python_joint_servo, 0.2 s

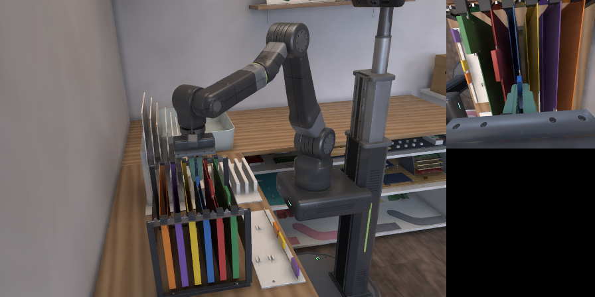R joints -37 33 67 0 80 127, 532 272 289, 0 0 -100, 100 -1 0, 7. Torso joints 425. Base. Camera 592 1194 766, -14 -91 -40, -98 17 -5
arm.servo_j([-0.642, 0.579, 1.171, 0.001, 1.389, 2.219])
arm.gripper.move(0.007)
torso.move(0.425)
base.move(0.000, 0.000, 0.000)

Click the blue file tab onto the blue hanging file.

arm.servo_j([-0.641, 0.585, 1.185, 0.001, 1.371, 2.214])
arm.gripper.move(0.000)
